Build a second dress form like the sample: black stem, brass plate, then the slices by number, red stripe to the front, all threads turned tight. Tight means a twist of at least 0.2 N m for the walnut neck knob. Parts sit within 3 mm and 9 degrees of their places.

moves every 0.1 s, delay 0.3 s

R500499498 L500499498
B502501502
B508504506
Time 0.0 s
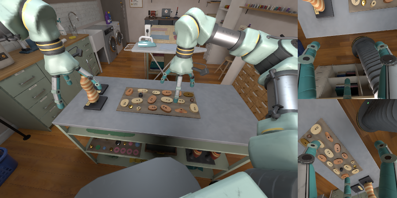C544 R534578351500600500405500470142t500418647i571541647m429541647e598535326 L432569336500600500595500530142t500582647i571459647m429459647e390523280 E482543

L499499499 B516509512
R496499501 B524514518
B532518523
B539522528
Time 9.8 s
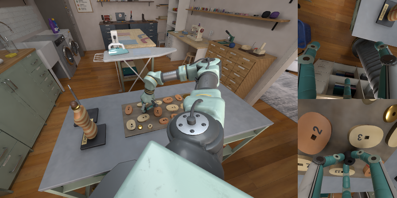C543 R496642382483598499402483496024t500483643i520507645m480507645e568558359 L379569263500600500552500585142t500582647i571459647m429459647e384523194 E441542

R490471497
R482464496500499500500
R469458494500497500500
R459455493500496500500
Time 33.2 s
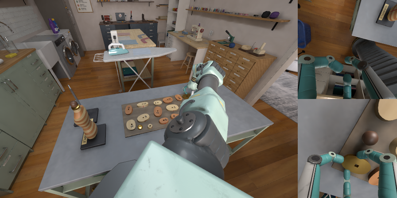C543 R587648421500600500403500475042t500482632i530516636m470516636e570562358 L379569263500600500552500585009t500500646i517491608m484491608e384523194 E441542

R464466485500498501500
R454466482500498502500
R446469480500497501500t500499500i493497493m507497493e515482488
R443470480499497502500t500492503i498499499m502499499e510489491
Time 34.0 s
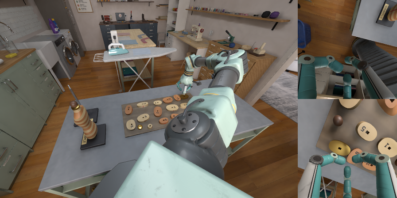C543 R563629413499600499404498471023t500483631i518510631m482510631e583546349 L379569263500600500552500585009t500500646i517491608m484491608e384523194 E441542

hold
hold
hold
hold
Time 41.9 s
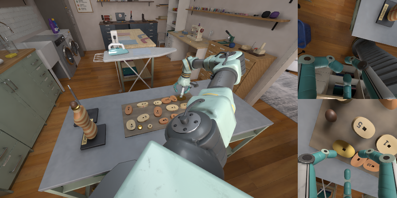C543 R567637415499600500403499476060t500462640i533519640m467519640e581549351 L379570263500600500552500585009t500500646i517491608m484491608e384523194 E441542

hold
hold
hold
R501498499
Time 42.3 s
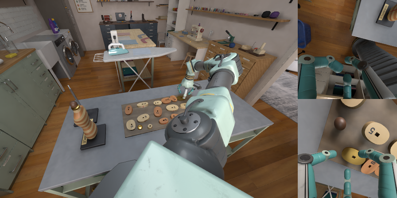C543 R573640416500600500402500480060t500462640i533519640m467519640e580551352 L379570263500600500552500585009t500500646i517491608m484491608e384523194 E441542

hold
hold
hold
hold
R500502498
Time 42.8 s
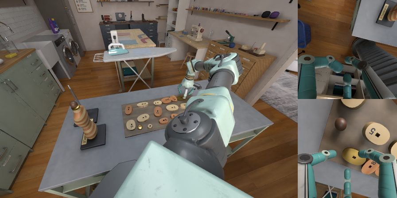C543 R573640416500600500402500480061t500461640i533519640m467519640e580551352 L379570263500600500552500585009t500500646i517491608m484491608e384523194 E441542

R500507498500499500500
R500514498
R500517498
R500515498
R501509499
R501503499
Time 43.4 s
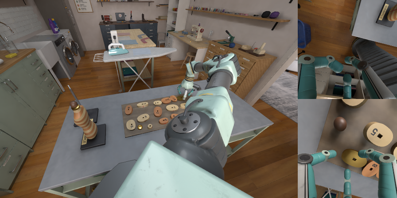C543 R573644416500600500402500479061t500461640i533519640m467519640e578553353 L379570263500600500552500585009t500500646i517491608m484491608e384523194 E441542

R500500498500500500500t500502498m504498495
R500503498t500511493m510494492
R500505499t500512493m510494493
R500505499m499501500
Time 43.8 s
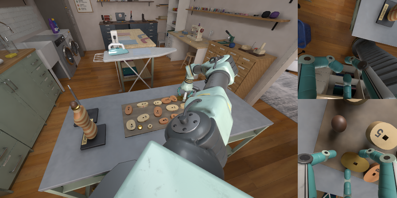C543 R573647416500600500402500479061t500462640i533519640m467519640e578554354 L379570263500600500552500585009t500500646i517491608m484491608e384523194 E441542

hold
hold
Rt500502500m499501501
Rt500503500
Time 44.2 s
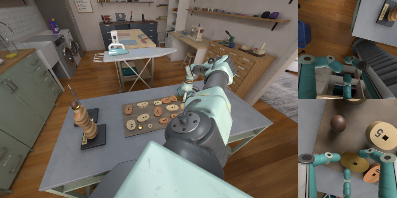C542 R573647417500600500402500479049t500473633i533519638m471516635e577554355 L379570263500600500552500585009t500500646i517491608m484491608e384523194 E441542

Rt500504500
Rt500504500i499499500m501500500
Rt500504499i495497499m504498499
Rt500506497i491495497m508495497
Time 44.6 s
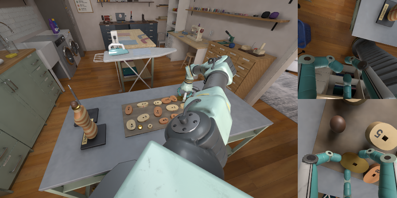C542 R573648416500600499402499479049t500476633i533519638m469517636e577555355 L379570264500600500552500585009t500500646i517491608m484491608e384523195 E441542

Rt500504499i493496499m506497498
Ri493496499m506498498
Rt500504499m506498498
R500500500i492495499m507498498
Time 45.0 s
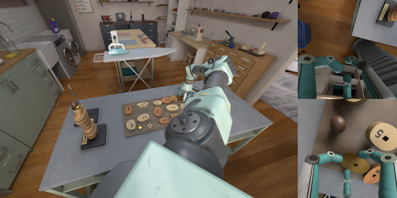C542 R573648416500600499402500479045t500479632i532518637m471516635e577555355 L379570264500600500552500585009t500500646i517491608m484491608e384523194 E441542

R499498499t500505498i491494498m508497497
R498491499i490494498m509497497
R496484498t500505497i488494497m510497497
R489474495500499500500t500505497m511496496
R479468491m510496496
R465464486500498501500
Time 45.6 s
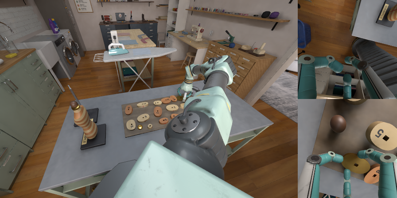C543 R573647416500600500402500479041t500482631i531515637m471515635e578553354 L379570263500600500552500585009t500500646i517491608m484491608e384523194 E441542

R455464482500497502500e510489492
R447466480500496502500e506493495
R444467480500496502500
R443468480500496502500
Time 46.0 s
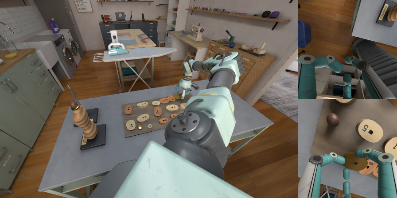C543 R566638414500600500402500478037t500485629i530514638m471513635e581549351 L379570263500600500552500585009t500500646i517491608m484491608e384523193 E441542

R443468480499496502500
R443467479499496502500
R443468479499496502500
R443468479499496502500
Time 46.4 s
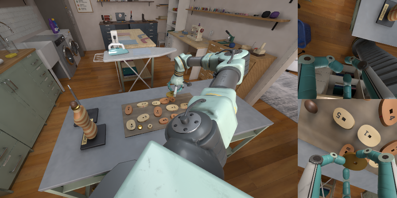C543 R545626407498600500404498473037t500485629i530514638m471513635e582546350 L379570263500600500552500585009t500500646i517491608m484491608e384523194 E441542

R443468479499496502500
R442468479499496502500
R443468479499496502500
R443468479500496502500
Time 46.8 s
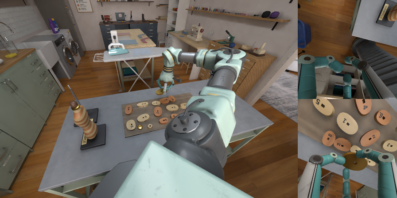C543 R525615400496600499405496468037t500486629i530514638m471513635e578548353 L379570263500600500552500585009t500500646i517491608m484491608e384523194 E441542

R443468479499496502500
R442468478499496502500e453520523
R442468479499496502500
R443467479500496502500
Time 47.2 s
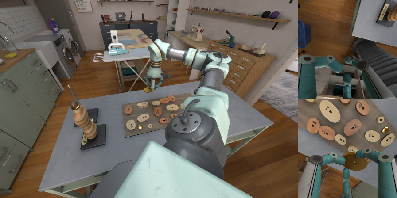C543 R507606394495600498407494464037t500486629i530514638m471513635e570553358 L379570263500600500552500585009t500500646i517491608m484491608e384523194 E441542

R443467479500496502500
R443468478499496502500e444490513 Le500501503
R443468478499496502500e445480510 Le500501503
R443467478499496501500e445474506
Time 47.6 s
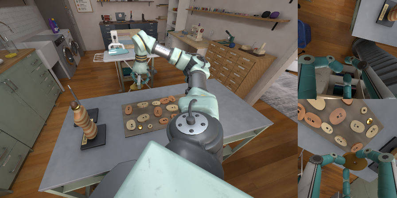C543 R485594387493600497409492459037t500486629i530514638m471513635e549559366 L379570263500600500552500585009t500500646i517491608m484491608e384523193 E441542

R443467479499496502500e444473503
R443468479499496502500e445475499
R444471479500496502500e445477496
R445476479500497501500e444479493
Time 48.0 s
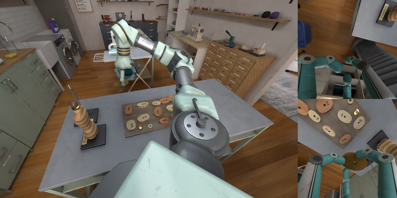C543 R464584380491600495411490455037t500486629i530514638m471513635e531551369 L380570263500600500552500585009t500500646i517491608m484491608e385523193 E441542

R446480479500498501500e446479490
R447486480e446486488
R449491480e447492486
R453493482e451494485
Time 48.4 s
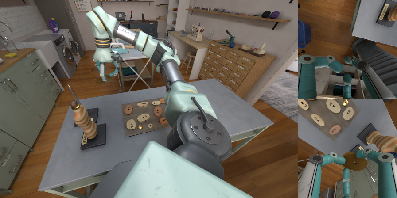C543 R445574373491599494413489451037t500486629i530514638m471513635e513543368 L380569263500600500552500585009t500500646i517491608m484491608e385523194 E441542

R459495484e457494484
R470496488
R480497490
R491497494
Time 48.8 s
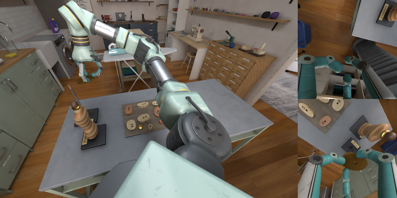C543 R427572367490599494414488451037t500486629i530514638m471513635e496540363 L380570263500600500552500585009t500500646i517491608m484491608e385523194 E441542

R497497497
hold
R501498499500499501500
hold
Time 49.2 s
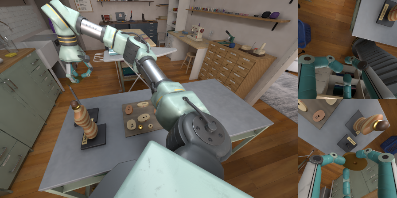C543 R420571365490599494414488451037t500486629i530514638m471513635e492538361 L380569263500600500552500585009t500500646i517491608m484491608e385523194 E441542

hold
hold
hold
R502498498
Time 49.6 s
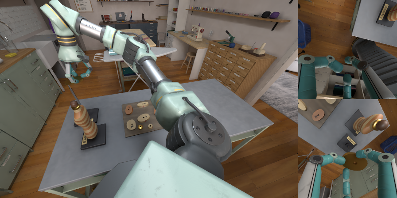C543 R420571365490599494414488450037t500486629i530514638m471513635e491539361 L380569263500600500552500585009t500500646i517491608m484491608e385523194 E441542

hold
hold
hold
B500501499
B504506495
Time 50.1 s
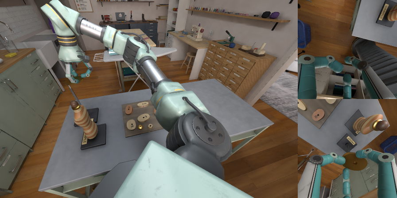C543 R420571365489599494414488450037t500486629i530514638m471513635e492539361 L380569263500600500552500585009t500500646i517491608m484491608e385523194 E441542

B512515487
B521526477
B529536469
B535545462
R497498497 B540550457
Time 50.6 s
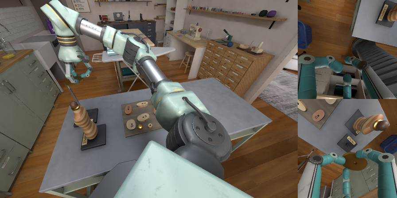C543 R419571364489599493414487450037t500486629i530514638m471513635e488539360 L379569263499600500552501585009t500500646i517491608m484491608e382523193 E441542

B542553454
B542552455
B540549457
B535543462
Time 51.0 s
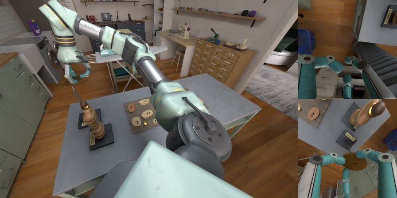C542 R419571365490599494414488450037t500486629i530514638m471513635e491539361 L379570263500600500552500585009t500500646i517491608m484491608e385523194 E441542

B529535469
B520526477
B512515487
hold
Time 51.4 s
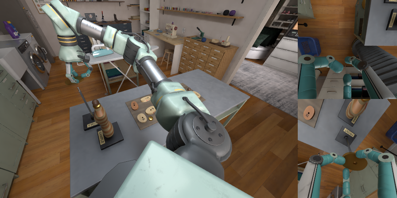C542 R420571365490599494414488450037t500486629i530514638m471513635e493539361 L380570263500600500552500585009t500500646i517491608m484491608e387523194 E441542

hold
hold
hold
hold
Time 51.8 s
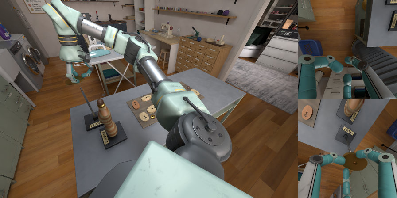C542 R421571365490599494414488450037t500486629i530514638m471513635e493539361 L381569263500600500552500585009t500500646i517491608m484491608e386523194 E441542

hold
hold
hold
hold
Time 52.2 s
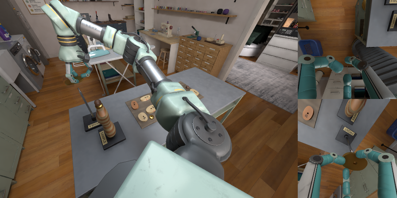C543 R420571365489599494414488450037t500486629i530514638m471513635e491539361 L380569263500600500552500585009t500500646i517491608m484491608e385523194 E441542

hold
hold
hold
R500501498 L504501501497494500500
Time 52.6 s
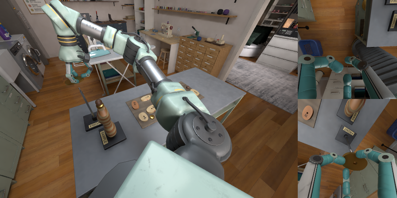C543 R420571365490599494414488450037t500486629i530514638m471513635e492539361 L380569263500600500552500585009t500500646i517491608m484491608e385523194 E441542

R501504498 L509502504494487499500
R502510499 L517505510488474498500
R503513500500501500500 L523507515483464496500
R502513500 L527510518479456493500
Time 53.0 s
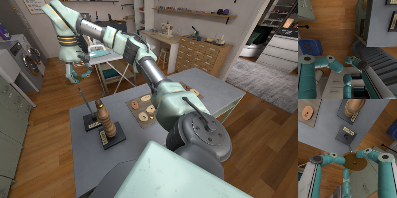C543 R420572365490599494414488450037t500486629i530514638m471513635e492539361 L381570264500600497547503588009t500500646i517491608m484491608e386523196 E441542

R501510500 L528511519479453490500
L528512518481452486500
L528512517483453483500
L527512515486454481500
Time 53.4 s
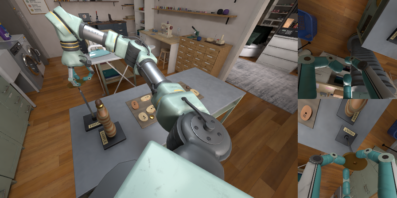C543 R420576365490599494414488451037t500486629i530514638m471513635e492542362 L388572268511597480509519598009t500500646i517491608m484491608e388522207 E441542

L527512514489455479500e489552509
L526513514493455478500e484564494
L524513515496456477500e484574484
L517513521500458478500
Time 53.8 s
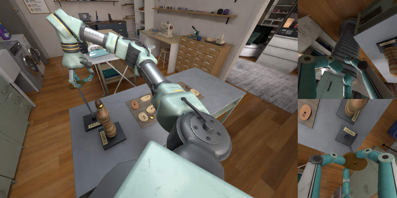C543 R420577365490599494414488451037t500486629i530514638m471513635e492543362 L399577275543587476463541583009t500500646i517491608m484491608e389530219 E441542

L510511527503460479500
L503511534506462480500
L500511538508463482500
L498512541511464484500
